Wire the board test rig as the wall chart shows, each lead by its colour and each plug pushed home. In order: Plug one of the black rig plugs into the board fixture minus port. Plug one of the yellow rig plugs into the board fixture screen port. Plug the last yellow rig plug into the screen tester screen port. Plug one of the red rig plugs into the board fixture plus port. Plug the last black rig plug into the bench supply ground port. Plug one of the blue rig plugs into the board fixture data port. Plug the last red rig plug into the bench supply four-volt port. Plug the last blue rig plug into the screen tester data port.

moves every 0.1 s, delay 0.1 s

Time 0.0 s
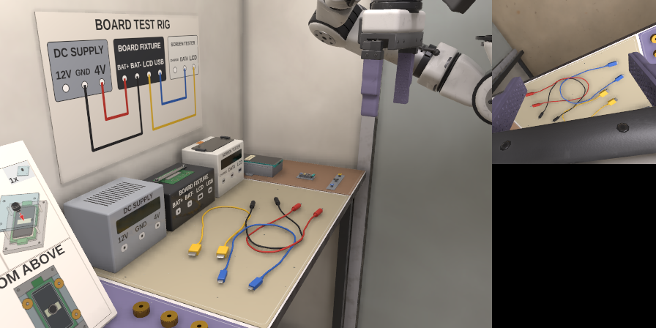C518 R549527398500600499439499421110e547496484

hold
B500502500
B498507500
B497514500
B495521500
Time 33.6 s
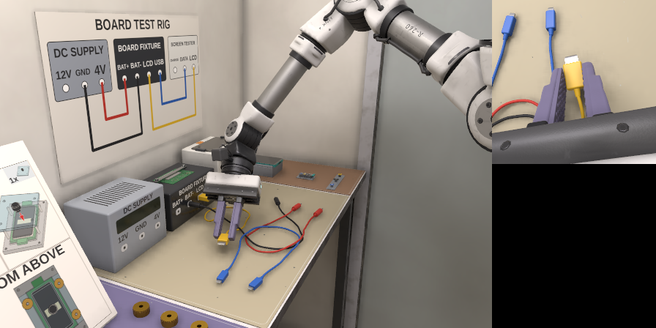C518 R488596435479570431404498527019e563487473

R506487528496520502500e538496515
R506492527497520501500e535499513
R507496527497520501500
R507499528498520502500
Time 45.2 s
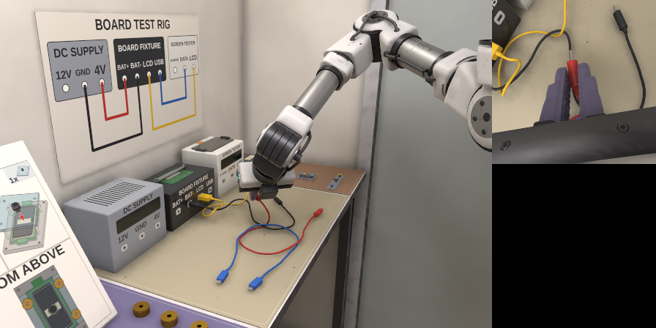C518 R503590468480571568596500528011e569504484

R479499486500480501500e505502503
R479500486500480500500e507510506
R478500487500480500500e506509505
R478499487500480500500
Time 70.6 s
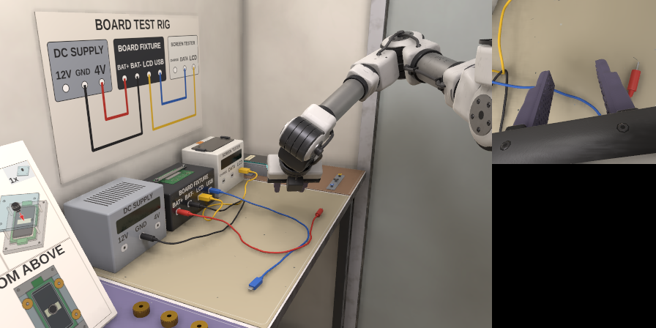C518 R527589476504570571600501494046e585512490

R525506493500521500500e487488495
R525507492500520500500e491495497
R522507494500517500500e496501499
R518506495499514500500e498500499
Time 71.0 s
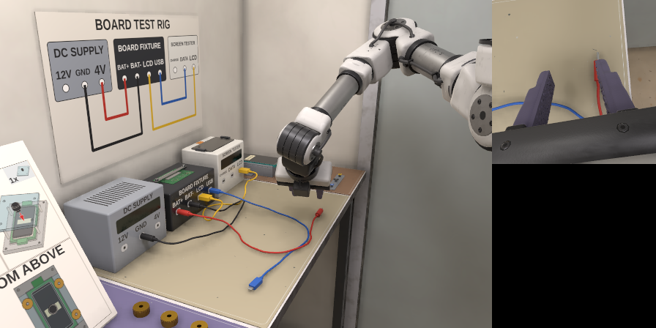C518 R537592473524571567594501466046e582509489

R510503497499508500500e498497498
R503501499500503500500
hold
R500500500
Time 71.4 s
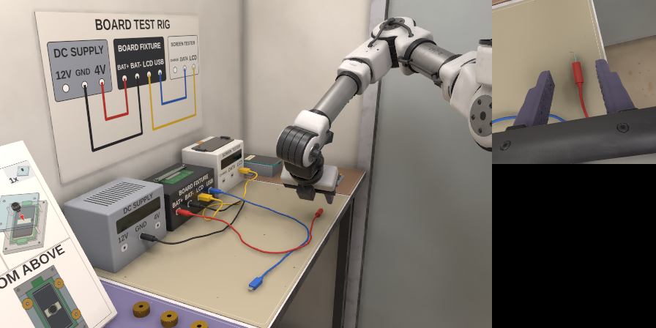C518 R541593472530571564590501457046e581508489

R500501500500500500480
R502508503
R503515507
R503518507499500499500
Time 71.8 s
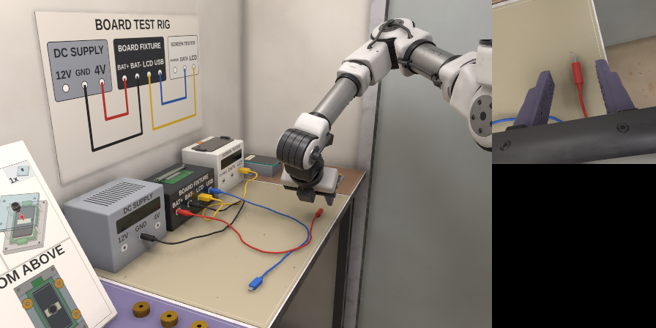C518 R541596474530571564590501457032e582510489

R503518506
R502516503
R501514501
R500508500
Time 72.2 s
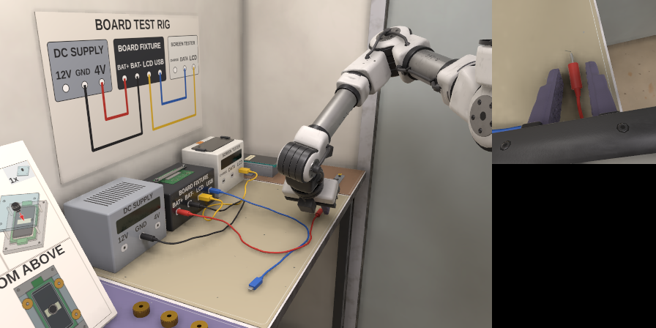C518 R542603475531571563590499457026e581514490

hold
hold
R500501500500500500474
hold
hold
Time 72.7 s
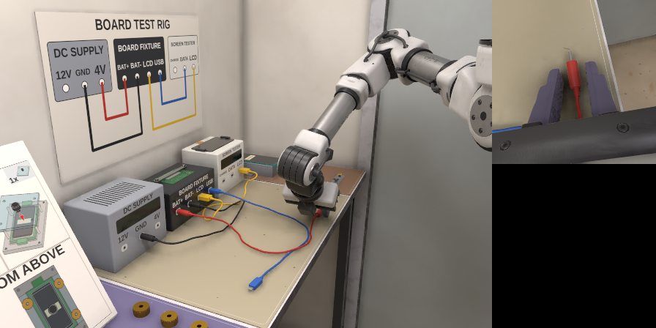C518 R542604475531571564590500457022e581514490

R500501500
hold
hold
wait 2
R497489498500498500500
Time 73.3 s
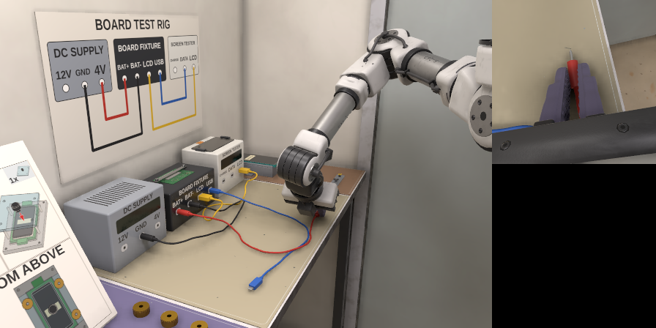C518 R542604475531571564590500457010e581514490

R492477495500495500500
R482471490500489500500
R474474486500483500500
R468482483500480500500
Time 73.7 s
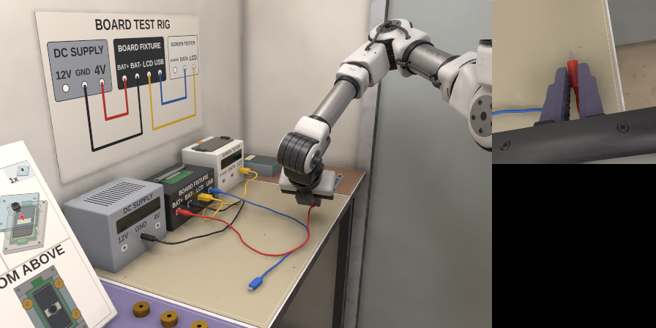C518 R535594472521571567596500470010e578507488

R467489483501480500500
R467495482501480500500
R467498483501480500500
R467499483500479500500
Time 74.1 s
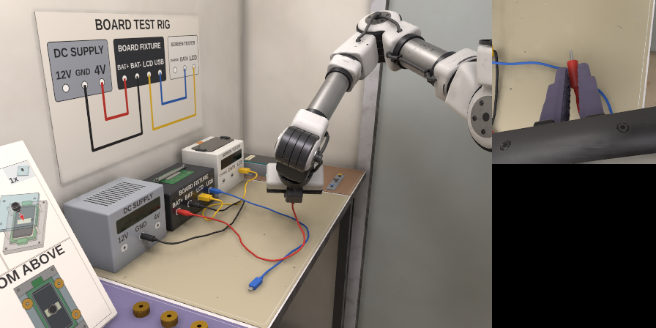C518 R522591464501570571600500499010e570505484

R467499482500479500500
R468499482500480501500
R467500482500480501500
R467500482500480501500
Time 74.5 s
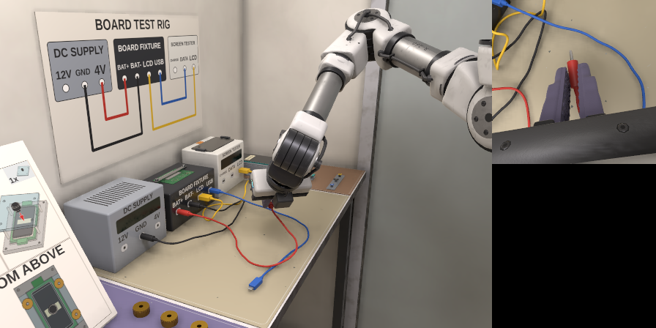C518 R508590457480570569596500527010e563504481

R467500482501479500500e491503497
R468499481501479500500e495510501
R468499481500480500500
R468499482500480501500
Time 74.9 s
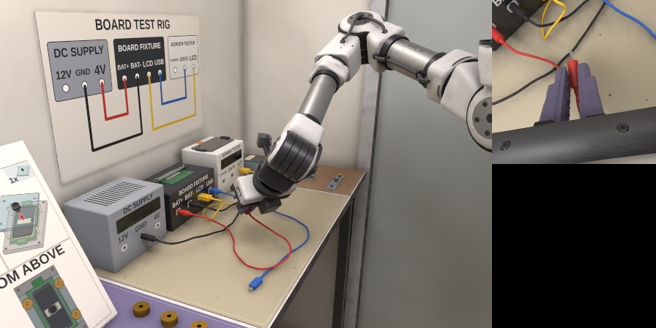C518 R495590449461569561584500554010e560506480

R467499481500479501500
R467499481500479501500
R467499481500480501500
R468500482500480501500e496496497
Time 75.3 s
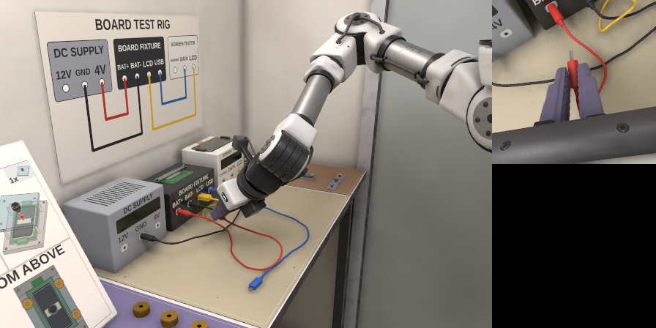C518 R481590441444568548565500576010e558506479

R468502483500480500500
R470508488500483500500
R472513495500487500500
R478513501500492501500
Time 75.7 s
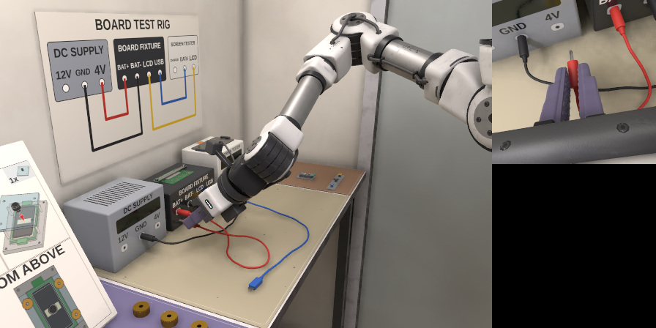C518 R468592436435568533545500589010e556507478

R485508505
R488503506500499500500e498500499
R489501505e497498498
R493500503e498499499
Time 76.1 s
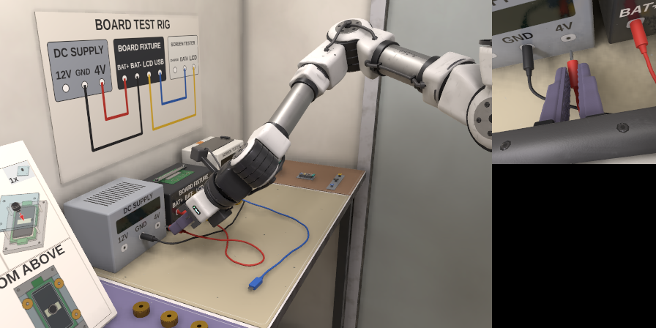C518 R462595438433568531542500591010e554509478

hold
hold
hold
R498500501499500499500
R495500502498500498500
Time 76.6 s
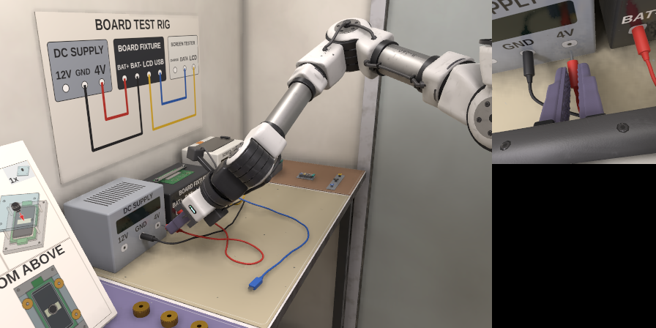C518 R462595439434568531542500591010e554509478

R493500503499500498500
R493500503
R493500504
R492500504
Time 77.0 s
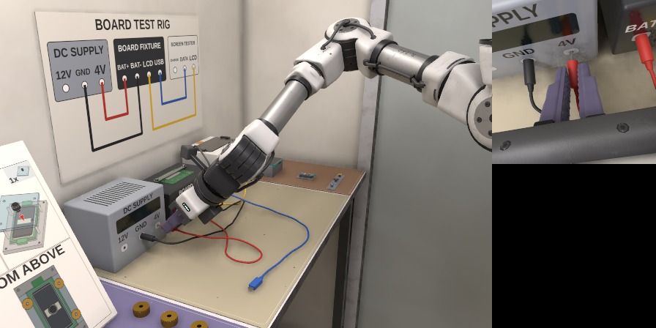C518 R459595440435570530542500591010e553509477

R491500504
R491500505e496500497
R490500505e496499497
R489500506
